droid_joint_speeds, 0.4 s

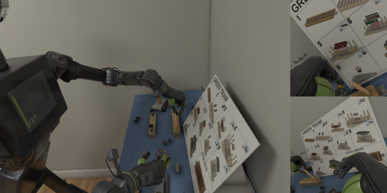R joints 39 46 -67 109 -141 11 -88, 462 -8 131, -5 94 -35, 100 5 0, 30, tips 15 24 124, 24 69 125, 6 69 126, -10 40 66, -21 39 59. L joints 36 47 -39 103 29 -75 47, 544 293 92, 5 2 -100, -98 -17 -6, 0, tips 15 -35 125, 16 -54 125, 6 -44 69, -10 -41 61, -22 -40 55. Torso joints 461. Base. Camera 571 -480 635, -20 85 -49, 98 14 -14

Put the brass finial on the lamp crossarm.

[0.00, 0.00, 0.00, 0.00, 0.00, 0.00, 0.00, 0.68, 0.000, 0.000, 0.000, 0.000, 0.000, 0.000, 0.000, 0.000, 0.000, 0.000, 0.000, 0.000, 0.000, 0.000, 0.000, 0.46, -0.07, 0.10, -0.53, 0.23, -0.09, -0.37, 1.00, 0.000, 0.000, 0.000, 0.000, 0.000, 0.000, 0.000, 0.000, 0.000, 0.000, 0.000, 0.000, 0.000, 0.000, 0.000, 0.000, 0.000, 0.000, 0.000]
